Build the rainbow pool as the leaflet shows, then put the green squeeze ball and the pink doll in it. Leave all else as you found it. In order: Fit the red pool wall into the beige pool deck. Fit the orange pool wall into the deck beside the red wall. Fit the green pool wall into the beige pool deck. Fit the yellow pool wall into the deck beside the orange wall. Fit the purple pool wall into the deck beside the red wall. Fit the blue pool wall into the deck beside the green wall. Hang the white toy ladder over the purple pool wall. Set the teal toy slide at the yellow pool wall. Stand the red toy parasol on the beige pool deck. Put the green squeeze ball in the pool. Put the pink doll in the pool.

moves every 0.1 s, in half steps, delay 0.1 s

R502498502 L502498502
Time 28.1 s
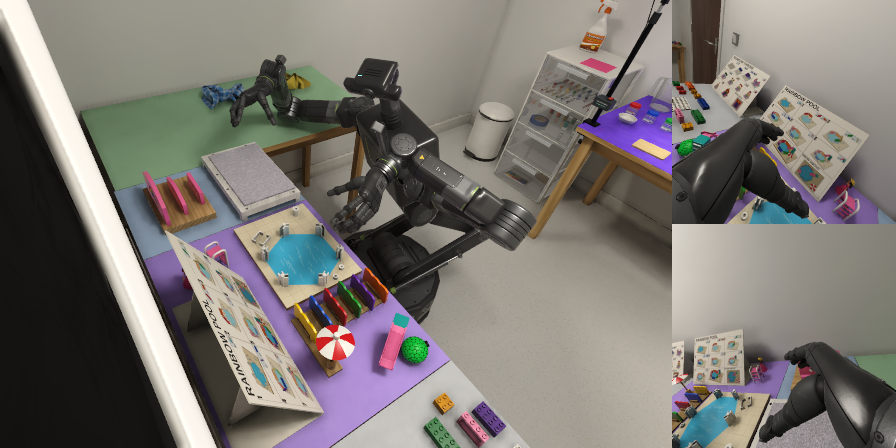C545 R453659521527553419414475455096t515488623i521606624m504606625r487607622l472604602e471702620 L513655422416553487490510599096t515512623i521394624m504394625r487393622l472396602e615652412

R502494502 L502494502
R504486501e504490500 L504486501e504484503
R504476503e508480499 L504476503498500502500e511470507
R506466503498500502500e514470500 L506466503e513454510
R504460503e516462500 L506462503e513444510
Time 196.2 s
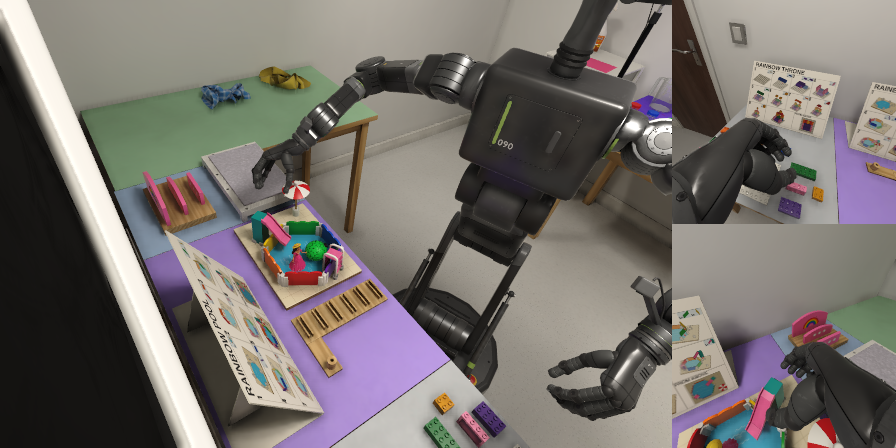C545 R472671457490579440402502519062t515508624i521585625m504585626r487586621l473589609e542630549 L607655320440576523536500593018t515470625i521437625m504437626r488437622l473435609e720622356

hold
hold
hold
hold
hold
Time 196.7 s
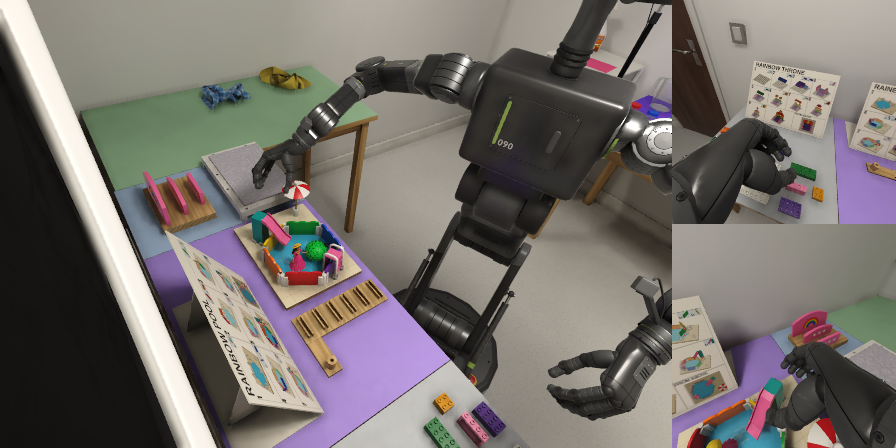C545 R472671457490579440402502519062t515508624i521585625m504585626r487586621l473589609e542630549 L607655320440576523536500593018t515470625i521437625m504437626r488437622l473435609e720622356

done
